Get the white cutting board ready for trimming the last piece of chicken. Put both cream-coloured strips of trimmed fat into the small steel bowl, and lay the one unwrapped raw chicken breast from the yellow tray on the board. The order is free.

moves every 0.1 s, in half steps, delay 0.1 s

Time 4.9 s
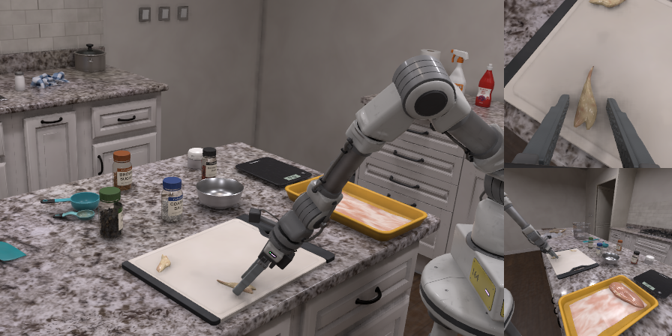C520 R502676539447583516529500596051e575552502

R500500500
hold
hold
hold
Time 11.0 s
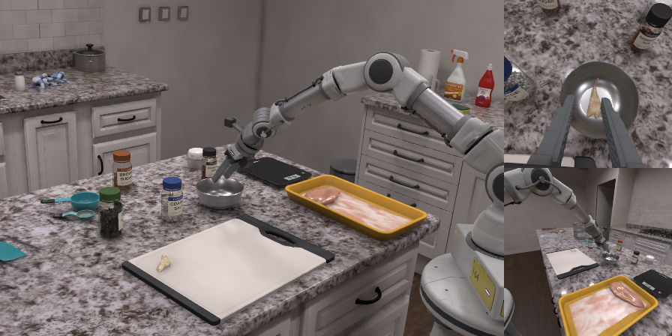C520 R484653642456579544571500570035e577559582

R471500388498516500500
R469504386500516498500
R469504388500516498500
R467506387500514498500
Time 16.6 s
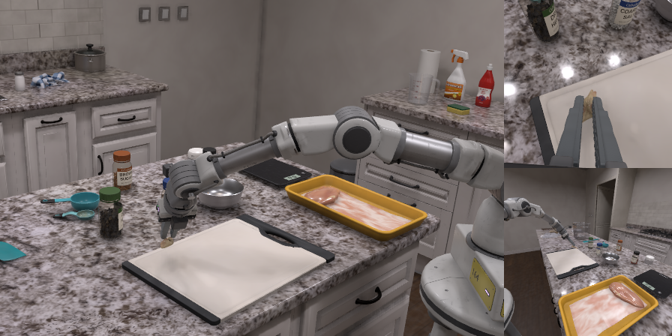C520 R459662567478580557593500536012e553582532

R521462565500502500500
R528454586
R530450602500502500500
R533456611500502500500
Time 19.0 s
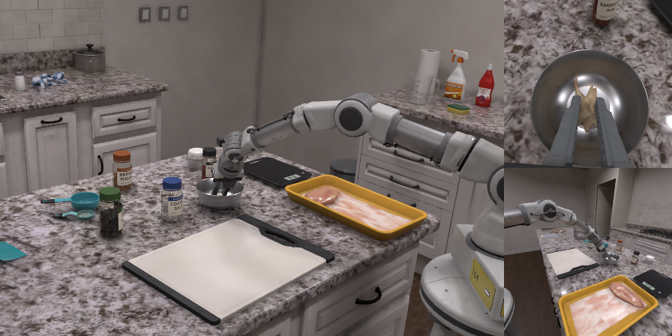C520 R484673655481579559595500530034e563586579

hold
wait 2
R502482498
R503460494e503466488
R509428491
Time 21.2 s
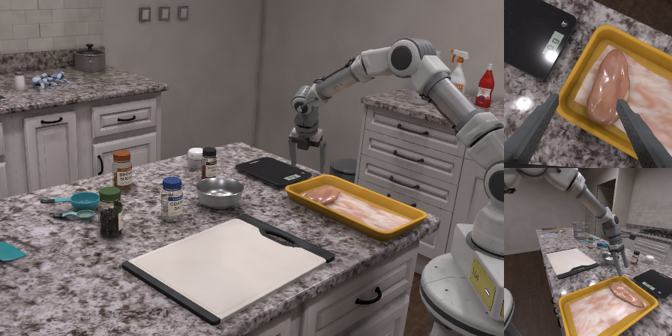C520 R555654674517592536589502454080e598555598

R560502519492520501500e533504524
R531502508496510500500e515502512
R514500504
hold
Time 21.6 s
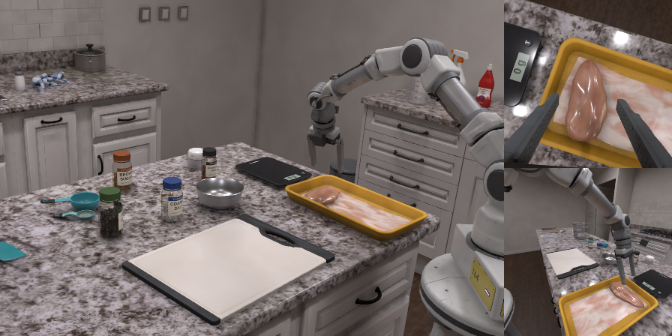C520 R566654677520593529583500444080e602555601

hold
R502516504493502505500
R505534509484504512500e534532540
R511556513476506517500e555556563
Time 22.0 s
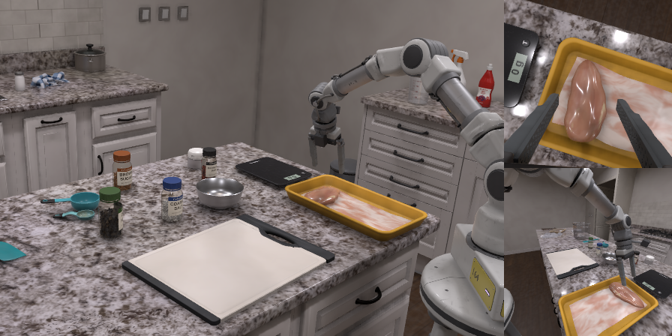C520 R566656677519594527582500443080e603555601

R512564516472508519500e566574570
R511568511476506517500e553576561
R509568509482504514500e535564542
R504558504e513544524
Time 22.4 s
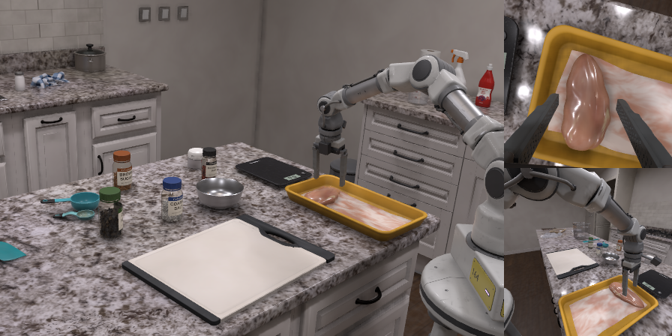C520 R568668680509599510580500440080e613568613

R500546502
R495532495
R495524489
R492514485500500500500
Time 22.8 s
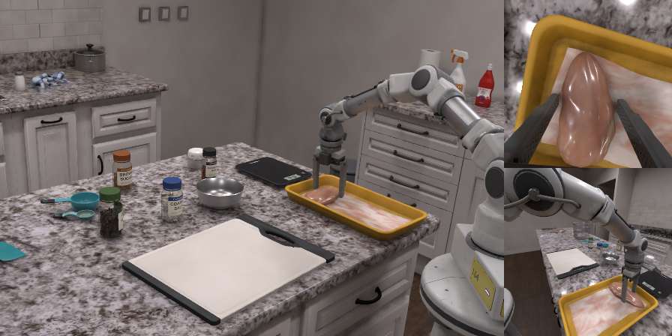C520 R568676680506599508580500439080e614575617

R490508485
hold
R496502496
hold
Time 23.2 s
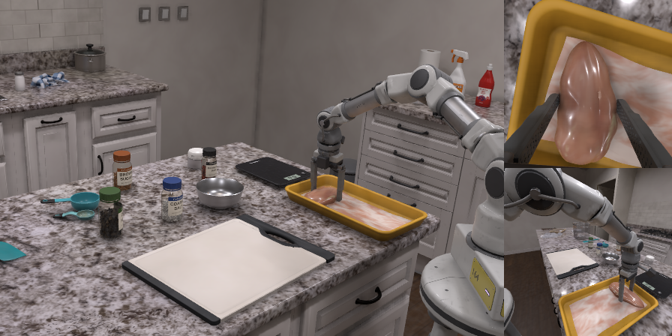C520 R566678677506599508580500439080e613574616

R500500500500500500460
R500500500500500500460
R500500500500500500490
R500500500500500500490
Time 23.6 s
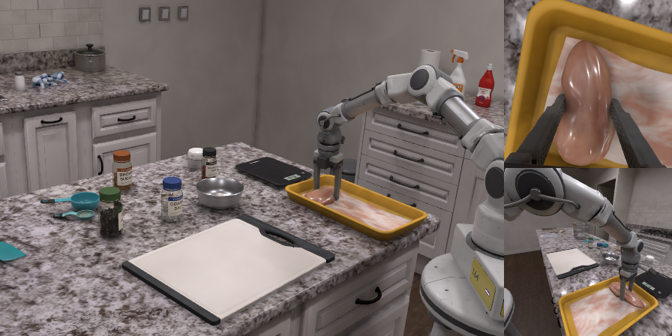C520 R567678677507599508580500439053e613574616

R500500500500500500490
R500500500500500500490
R500500500500500500490
R500500500500500500490
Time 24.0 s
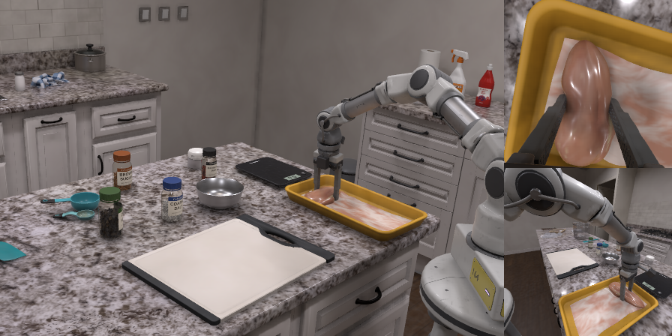C520 R567678677507599508580500439051e613574616

R500500500500500500490
R500500500500500500490
R498500500500500500490
R498500500500500500490
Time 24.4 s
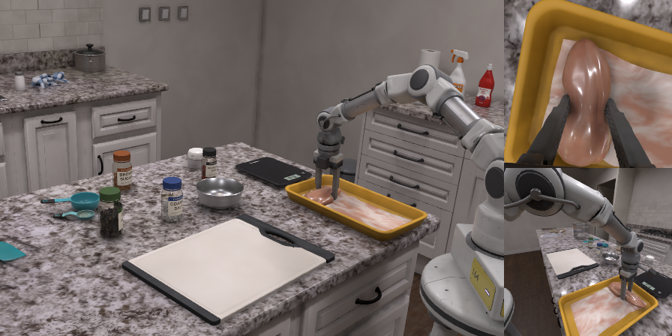C520 R567678677507599508580500439044e613575616

R500500500500500500490
R500498500500500500490
R500498500500500500490
R500498500500500500490
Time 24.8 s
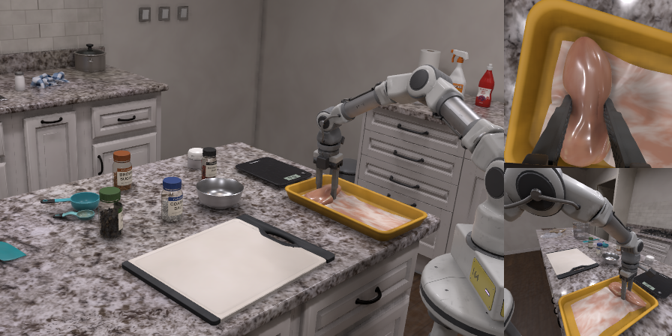C520 R566678677507599508580500439039e613575616

R500500500500500500490
R500500500500500500490
R500498500500500500490
R500490498500500500490
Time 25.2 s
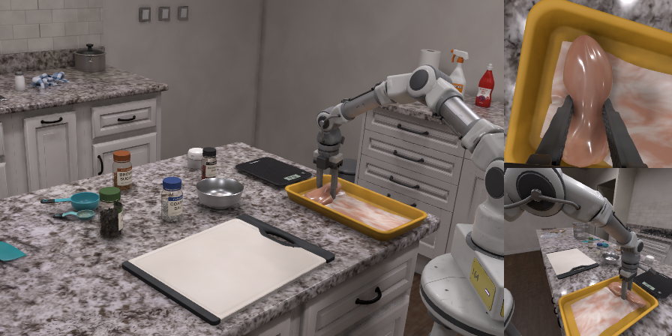C520 R566678677507599508580500439036e613575616

R500476498500500500490
R500456500500500502490
R500438500500500502490
R498424498
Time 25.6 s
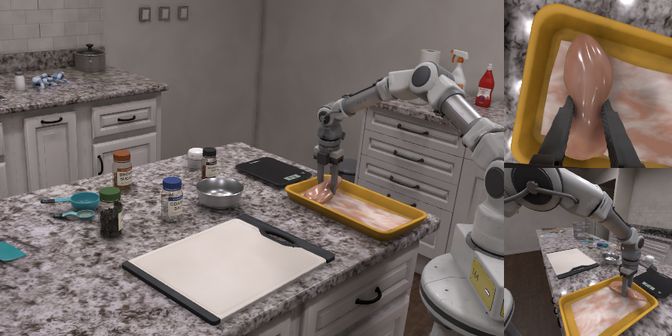C520 R566673677506599508580500439033e614572616

R495418491
R491428487
R490446485
R491470487498500498490
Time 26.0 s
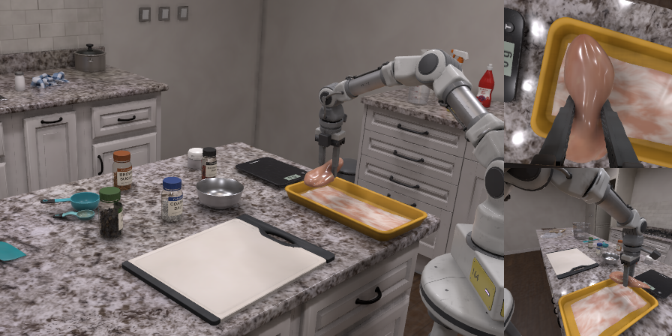C520 R565658675506599509580501439032e615563612

Re502500500
R498496498500500500500
hold
hold
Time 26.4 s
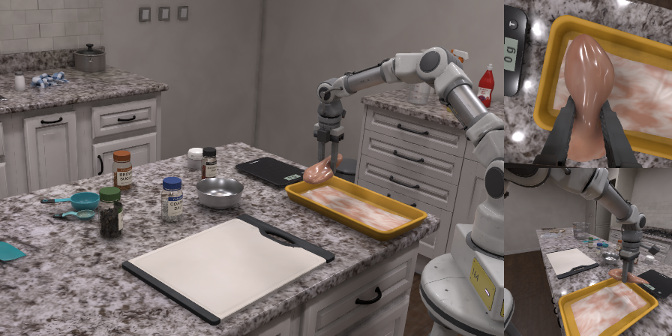C520 R564656674506599508580500439030e616563612

R491496489500498500490
R481496474500494500500
R464494449500486500500
R452494430500480500500
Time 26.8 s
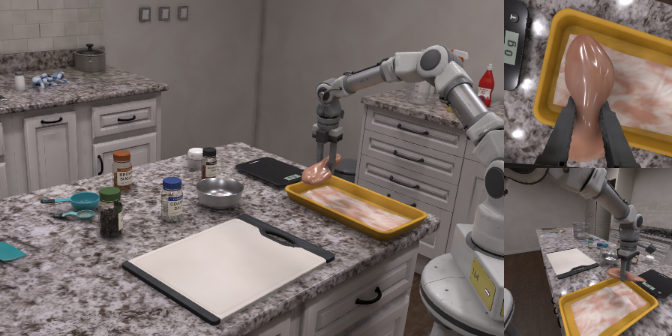C520 R561656670506599509582500443028e615560610

R441492415500476500500
R434492406500474500500
R433492402498474500500
R431494399498474500500
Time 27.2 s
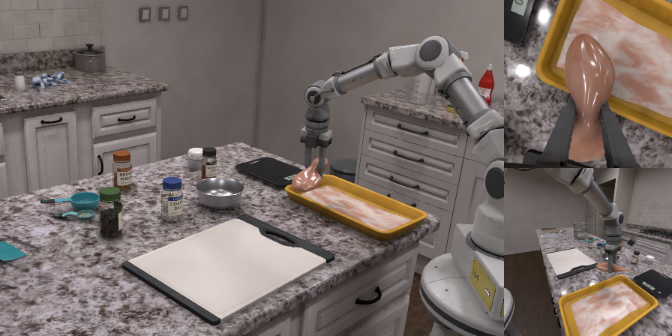C520 R551655655505599510589500455028e612555606

R433496400498474500500
R433498398500474502500
R435500400500474502500
R435500400498474500500
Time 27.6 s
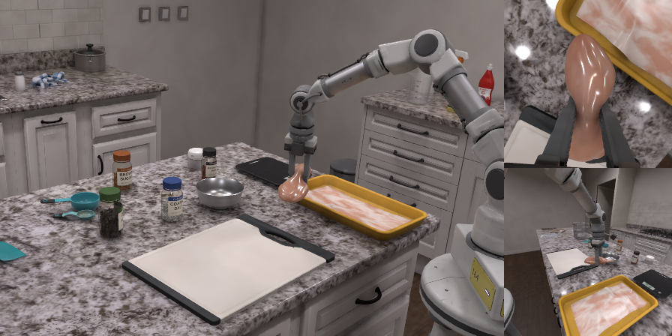C520 R538655636503599510596500471027e606551600

R433502398498474500500
R433500400500474500500
R435500400500472502500
R433500400500472500500
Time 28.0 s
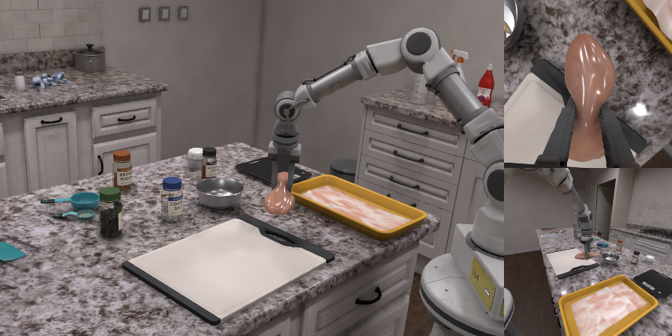C520 R526655617501599510599500488027e599550594

R433500398500474500500
R433500398500474500500
R435500400500474502500
R435502398498472502500
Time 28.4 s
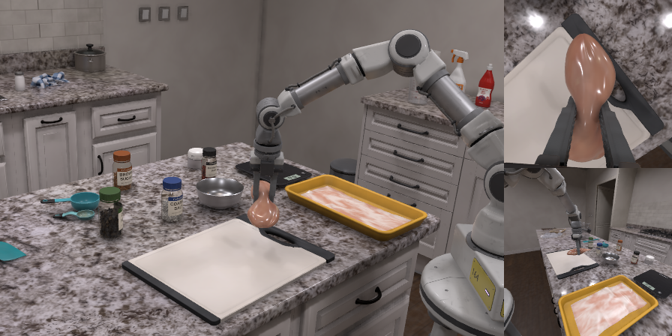C520 R512655595499599511600500508027e587552586

R435502398500474500500
R435506400500474500500
R442524413500478500500
R452546430498482500500
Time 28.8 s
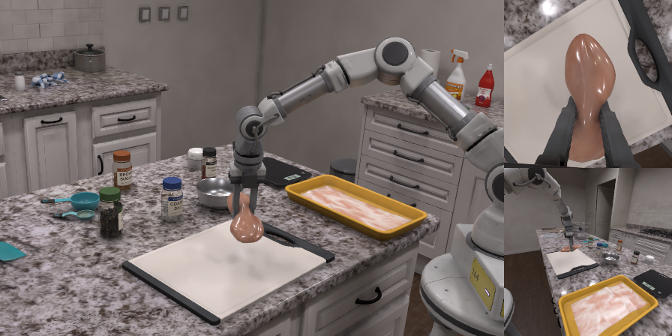C520 R501656578498599510597500523027e580555581

R467566458e459554491
R480574484500496502500
R492568501
R497552510
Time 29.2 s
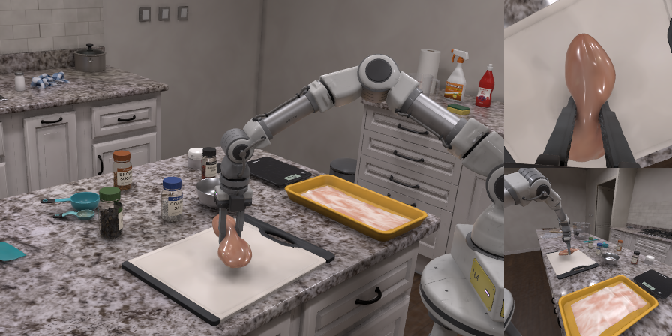C520 R495670571497599510596500529027e571566578

R497538510
R497530510500500500504
R499518506
R500506502500500500490
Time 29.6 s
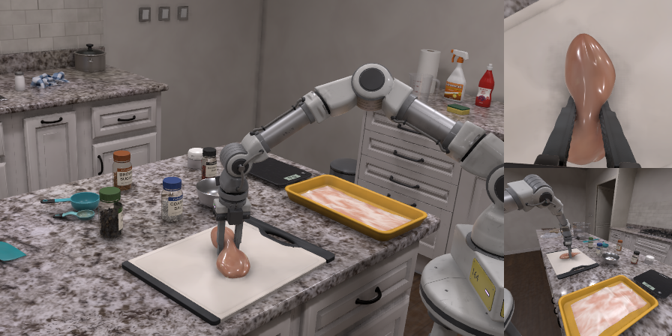C520 R494677573497599510596500529028e569570578

R500498500
hold
R500498500500500500494
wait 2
R500500500500500500540
R500500500500500500540
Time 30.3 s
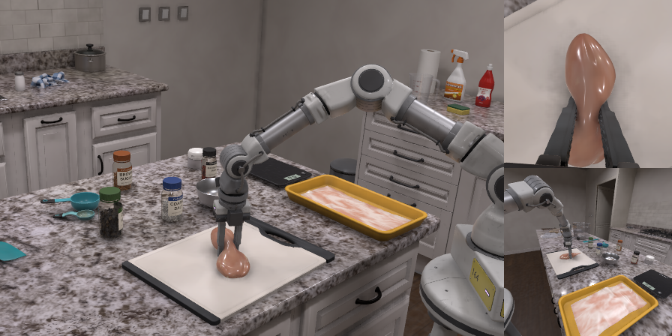C520 R494677573497599510596500529035e569570578

R500500500500500500534
hold
hold
hold
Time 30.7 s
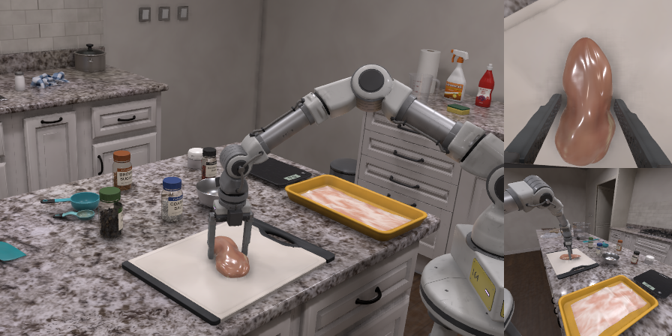C520 R494677573497599510596500529080e569570578

R500492500
R500478500
R500456500502500500500
R502438496504500500500
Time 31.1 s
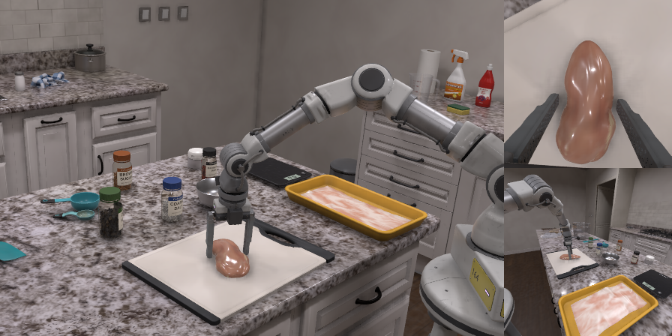C520 R494674573497599510596500529080e570568578

R503424490512500503500
R506416483523500507500
R507410479531500510500
R507412477533500510500
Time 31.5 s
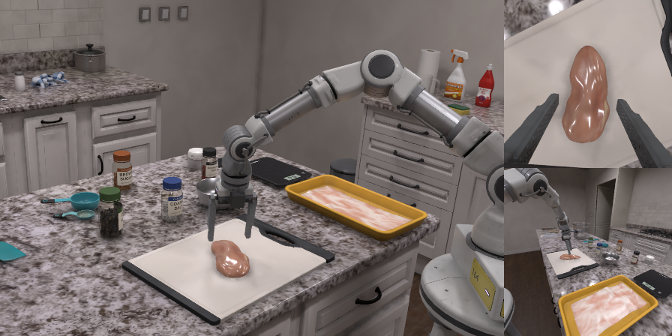C520 R495660571494598520596500529080e573555571

R506422481529500507500
R504440482524500505500
R503462488516500504500
hold
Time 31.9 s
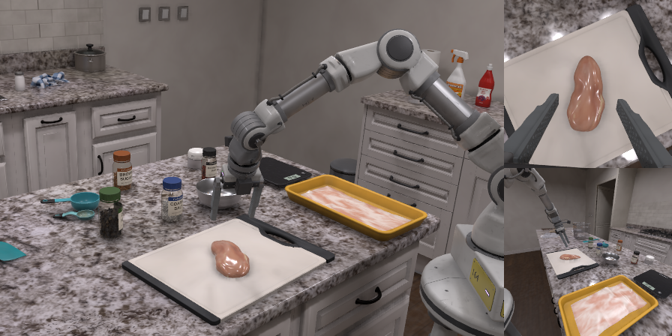C520 R496647568489593536596500529080e576547563

hold
hold
hold
hold
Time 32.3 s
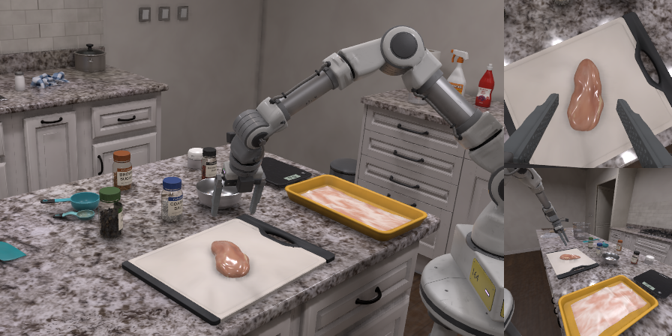C520 R496645567488591539596500529080e576546561

hold
hold
hold
hold
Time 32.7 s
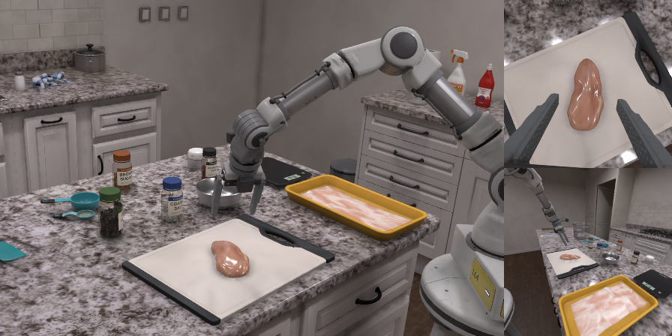C520 R496645567488591539596500529080e576546561

hold
hold
hold
hold
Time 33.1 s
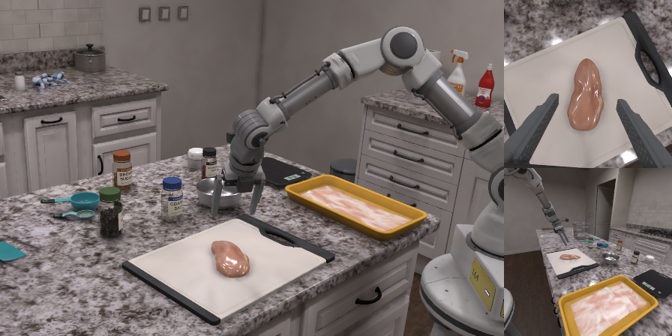C520 R496645567488591539596500529080e576546561

done
